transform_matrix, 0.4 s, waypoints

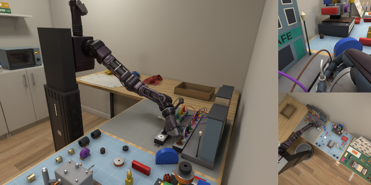R 26 -807 40, 14 -68 -72, -97 -22 2, 2, tips 16 29 91, 15 49 92, 6 38 53, -8 36 47, -18 35 43. Base. Camera -612 -1045 490, 74 58 -35, 63 -78 3
matrix: 0.173 -0.975 0.142 0.026 -0.694 -0.223 -0.684 -0.807 0.698 0.020 -0.715 0.040; gripper: 0.002; thumb: 0.016 0.029 0.091; index: 0.015 0.049 0.092; middle: 0.006 0.038 0.053; ring: -0.008 0.036 0.047; little: -0.018 0.035 0.043
base: 0.000 0.000 0.000

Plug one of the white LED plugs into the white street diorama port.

matrix: 0.175 -0.973 0.147 0.026 -0.700 -0.228 -0.677 -0.808 0.693 0.016 -0.721 0.042; gripper: 0.009; thumb: 0.014 0.025 0.091; index: 0.014 0.055 0.092; middle: 0.005 0.037 0.062; ring: -0.008 0.034 0.054; little: -0.018 0.033 0.047
